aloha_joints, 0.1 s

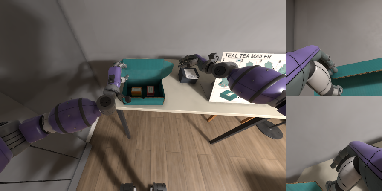R joints 86 56 -67 82 83 -14 56, 684 -228 201, 37 79 -50, 92 -37 11, 32, tips 15 24 124, 21 70 126, 4 71 125, -12 71 122. L joints 71 45 -73 112 -49 -58 121, 601 94 204, 84 -32 -44, -51 -22 -83, 33, tips 15 -23 125, 21 -71 125, 4 -72 125, -12 -71 122. Torso joints 420. Base. Head 0 50. Camera 167 0 517, 64 0 -77, 0 -100 0
[1.231, 0.782, -1.277, 1.963, -0.850, -1.019, 2.110, 0.35, 0.015, -0.023, 0.125, 0.021, -0.071, 0.125, 0.004, -0.072, 0.125, -0.012, -0.071, 0.122, 1.493, 0.979, -1.165, 1.430, 1.454, -0.241, 0.973, 0.33, 0.015, 0.024, 0.124, 0.021, 0.070, 0.126, 0.004, 0.071, 0.125, -0.012, 0.071, 0.122, 0.420, 0.000, 0.000, 0.000, -0.001, 0.872]

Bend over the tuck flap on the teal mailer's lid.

[1.278, 0.875, -1.230, 1.985, -0.565, -0.905, 2.156, 0.34, 0.015, -0.023, 0.125, 0.021, -0.071, 0.125, 0.004, -0.070, 0.125, -0.013, -0.070, 0.122, 1.492, 0.977, -1.165, 1.427, 1.455, -0.241, 0.971, 0.34, 0.015, 0.023, 0.124, 0.021, 0.070, 0.126, 0.004, 0.070, 0.125, -0.012, 0.071, 0.122, 0.421, 0.000, 0.000, 0.000, 0.000, 0.872]
